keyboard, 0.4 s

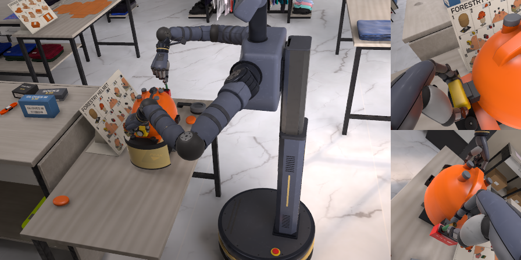R -222 859 1632, 1 100 -1, -26 -1 -97, 0, tips 15 36 124, 16 56 125, 7 45 62, -10 43 56, -22 42 51. L -321 927 1335, 11 93 36, 97 -1 -26, 47, tips 14 -17 124, 23 -79 125, 5 -79 125, -10 -43 56, -22 -42 51. Base. Camera 1163, -5 58 81, 100 9 0

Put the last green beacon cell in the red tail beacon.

R> f2 j1 L> x15
